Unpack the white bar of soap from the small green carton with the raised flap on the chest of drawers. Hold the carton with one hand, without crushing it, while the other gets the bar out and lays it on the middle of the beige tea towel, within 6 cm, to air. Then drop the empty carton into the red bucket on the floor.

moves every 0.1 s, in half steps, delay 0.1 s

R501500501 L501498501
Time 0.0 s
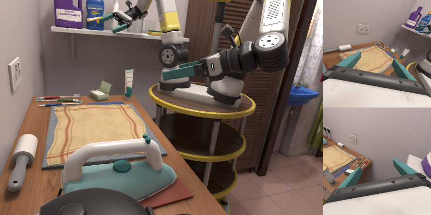C520 R422517608437538433423462551110e494450582 L513538425417535544545495589110e591467466

R503506494502502496500
R505514485505502490500
R510530466509506481500
R512548448514510468500
R515562434519512458500
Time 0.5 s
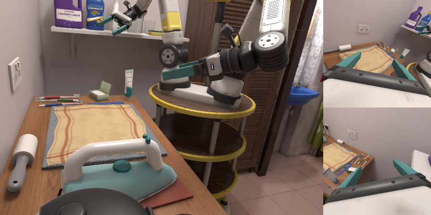C520 R422521603438546436421467552110e498448578 L513538425417535544545494589110e591467466

R518570426521514456500
R520572422523516457500
R519572420523516460500
R519572420523518463500
R519572420523518465500
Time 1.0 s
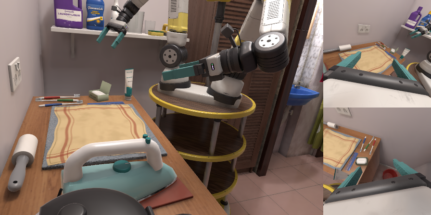C520 R427542580458580457420490560110e516444566 L513538425417535544545494589110e591467466

R517570419520516468500
R517570419518516472500
R517570419516516477500
R519568417515514481500
R517564419510510485500
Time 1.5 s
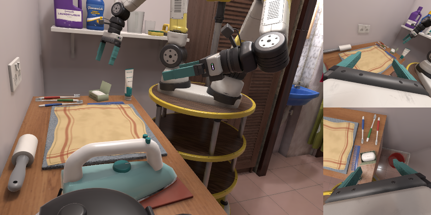C520 R431562556477595478429499570110e517444562 L513538425417535544545494589110e591467466

R514560421508508488500
R511548438506506492500
R509532459504504496500
R507516478
R502504493499502499500
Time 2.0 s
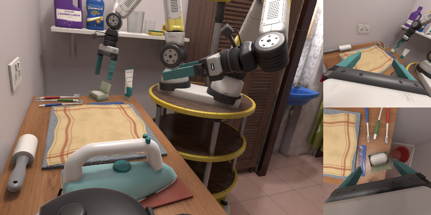C520 R434575540484598486433499574110e504445564 L513538425417535544545494589110e591467467

R501500501
hold
hold
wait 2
R503496506
hold
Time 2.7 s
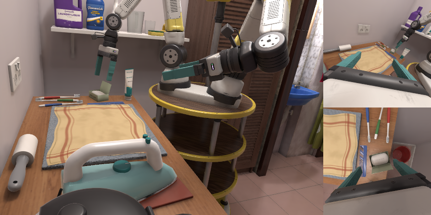C520 R434576539485598486433500574110e503446564 L513538425417535544545494589110e591467466

hold
R501500501
R501504507
R501512513500498500500
R499524514
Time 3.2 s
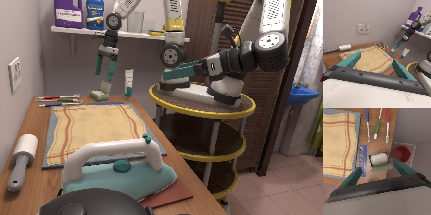C520 R434576539485598486433500574110e503446564 L513538425417535544545494589110e591467466

R498536513500498500500
R495548507
R493554501
R492554497
R493550495
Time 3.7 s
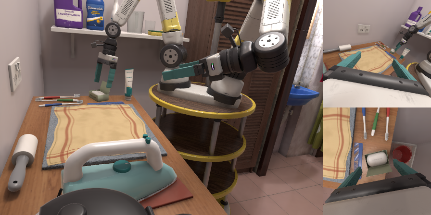C520 R432587541485598486432500573110e491449568 L513538425417535544545494589110e591467466

R496542496
R497534497
R499522499
R499512499
hold
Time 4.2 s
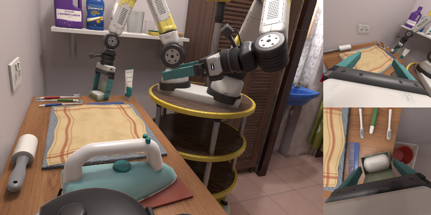C520 R431598540485598486432500573110e478454569 L513538425417535544545494589110e591467466

hold
hold
hold
R501498501500498500497
R501498501500498500496
hold
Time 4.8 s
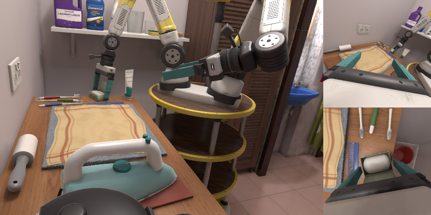C520 R431599540485598486432500573110e477455569 L513538425417535544545494589110e591467466

hold
R503498503500500500497
hold
R501498501500500500497
hold
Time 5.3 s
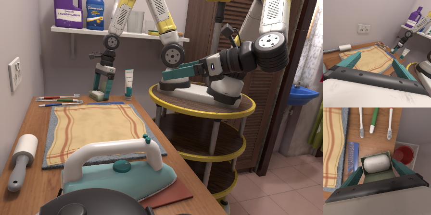C520 R431599540485598486431500573103e477454569 L513538425417535544545494589110e591467466

R500498503500500500497
hold
R501500501499500501497
hold
R503498503500500500497
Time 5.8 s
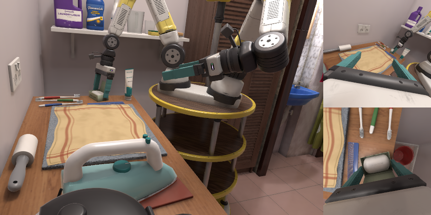C520 R431599540485598486431500573094e477455569 L513538425417535544545494589110e591467466

hold
R501498501500502500497
hold
hold
R501498501500498500496
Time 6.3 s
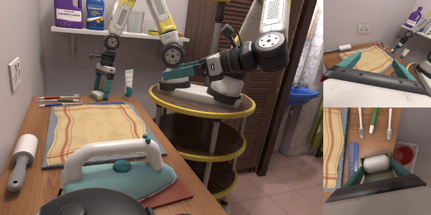C520 R431599540485598486432500573091e477454569 L513538425417535544545494589110e591467466

R501498501500498500508
hold
hold
hold
hold
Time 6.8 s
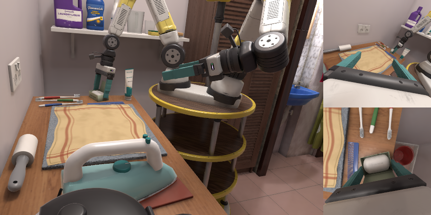C520 R431599540485598486432500573091e477455569 L513538425417535544545494589110e591467466

hold
R501492501
R499484501500498500500
R492474500500488500500e516492496
R486470497500476500500e513494499
R482474492501462499500e501500510
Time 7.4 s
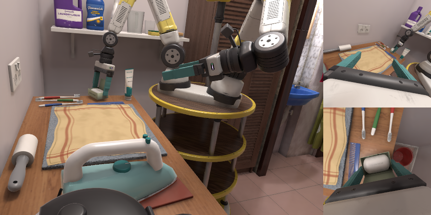C520 R429595539486598485427500568092e479453569 L513538425417535544545494589110e591467466

R480480494501454499500
R485488495501450499500
R493494498500448500500
R500500503499448501500
R505506506497448500500
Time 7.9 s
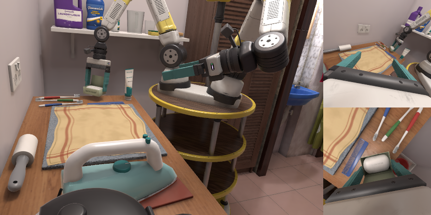C520 R425592538495598482404500528092e477455572 L513538425417535544545494589110e591467466

R511512506497452500500
R514516506497458500500e476516525
R514520506497470500500e477518522
R510522505499484501500e478516512
R507516502500492500500
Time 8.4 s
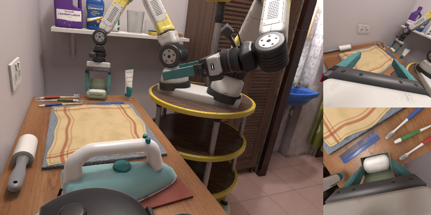C520 R428597539502598479400500491092e472459579 L513538425417535544545494589110e591467466

R504508502
R501504501
hold
hold
hold
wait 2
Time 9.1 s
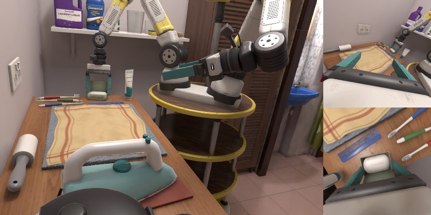C520 R428599539503598479401501489092e469460579 L513538425417535544545494589110e591467466

hold
hold
R501498501500500500511
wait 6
R503498500
hold
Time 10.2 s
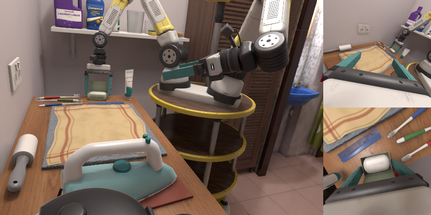C520 R428599539503598480401501489103e469460579 L513538425417535544545494589110e591467466

R501498501
hold
R501498501497500500500
R503500500493500501500
R503500500486500499500
R503500500479500498500
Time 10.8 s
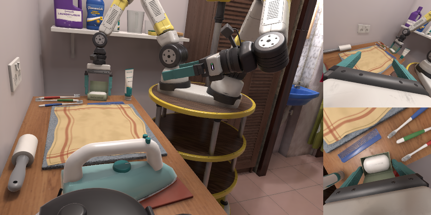C520 R428599539503597477401500489103e470461581 L513538425417535544545494589110e591467466

R503500500473500498500
R503500500469500496500
R503500500468500495500
R501500499466500496500
R503498500468500497500
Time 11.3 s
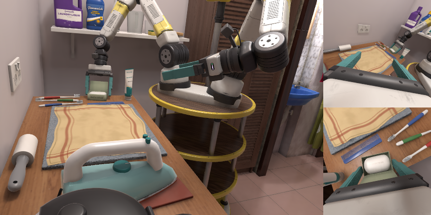C520 R429599539506588454401501489103e468469601 L513538425417535544545494589110e591467466

R503498500468500497500
R503496500468500497500e505574591
R501496501469502496500e510574581
R501498501476502498500e506560560
R503498500485500498500
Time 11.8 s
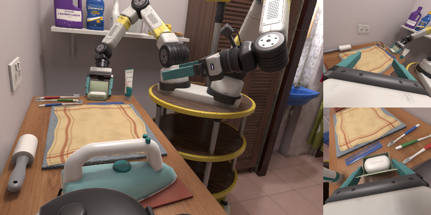C520 R429599538508570429401500489103e470487625 L513538425417535544545494589110e591467466

R503498500490500498500
hold
hold
hold
R503498500500500500497
R503498500500500500496
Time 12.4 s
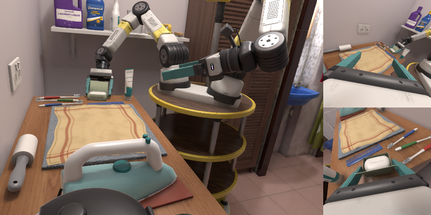C520 R429599538508564424401500489103e471493631 L513538425417535544545494589110e591467466

hold
hold
hold
R501500501501500501497
hold
R501498501500500500497
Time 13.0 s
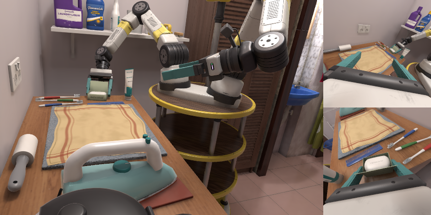C520 R429599538508564424401500489096e471493630 L513538425417535544545494589110e591467466

hold
R504498502500500500497
hold
hold
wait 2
R501488501
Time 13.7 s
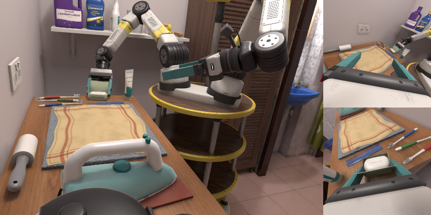C520 R429599538508564424401500489092e471493630 L513538425417535544545494589110e591467466

R500476500499498501500e505478487
R503458497497496503500e507458472
R503444494494494508500e513442461
R503438486488486519500e513448461
R507436478481476529500e508464471
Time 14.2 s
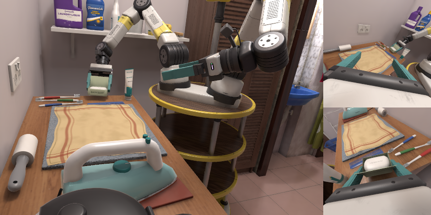C520 R429591538508563423401497487092e473484625 L513538425417535544545494589110e591467466

R507436472476470536500e505480482
R507438469472468540500e500492492
R508440468470468544500e497498497
R508442468470470547500e496502498
R507444469470472547500e496506501
